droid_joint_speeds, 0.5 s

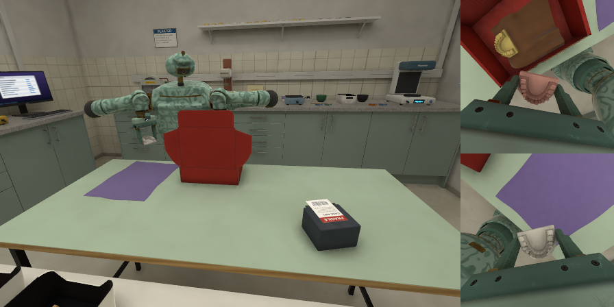R joints 100 36 -77 127 134 -119 76, 392 -108 149, 3 6 -100, 82 -57 -1, 71. L joints 116 70 -92 135 139 -115 58, 370 277 154, 0 -1 -100, -71 -70 0, 71. Torso joints 247. Base. Camera 1456 472 487, -93 -12 -35, -12 99 -2

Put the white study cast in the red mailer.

[-0.19, -0.67, 0.09, -0.53, -0.30, 0.00, -0.41, 0.41, -0.02, 0.27, 0.02, -0.11, 0.01, -0.11, -0.31, 0.41, 0.000, 0.000, 0.000, 0.000]
